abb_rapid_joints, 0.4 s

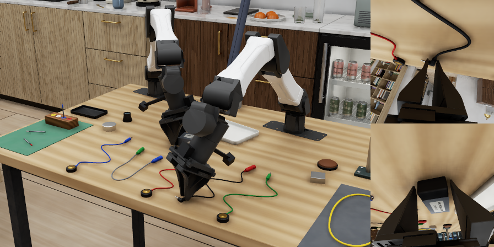R joints 48 43 68 57 73 -55, 364 66 16, -10 34 -94, -96 -27 0, 62. L joints -6 49 62 40 71 -14, 610 309 16, 49 -28 -83, 28 95 -16, 15. Camera 1395 962 597, -71 -60 -37, -64 77 -1
T_ROB_R: MoveAbsJ [48.4,43.4,68.0,57.3,72.8,-55.3], vmax, fine, tool0;
T_ROB_R: g_MoveTo 61.7;
T_ROB_L: MoveAbsJ [-5.8,49.3,61.8,40.1,70.7,-14.3], vmax, fine, tool0;
T_ROB_L: g_MoveTo 14.8;

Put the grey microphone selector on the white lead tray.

T_ROB_R: MoveAbsJ [48.4,43.4,67.4,58.5,72.8,-55.3], vmax, fine, tool0;
T_ROB_R: g_MoveTo 37.7;
T_ROB_L: MoveAbsJ [-5.8,49.4,61.3,41.6,70.5,-14.6], vmax, fine, tool0;
T_ROB_L: g_MoveTo 0.0;
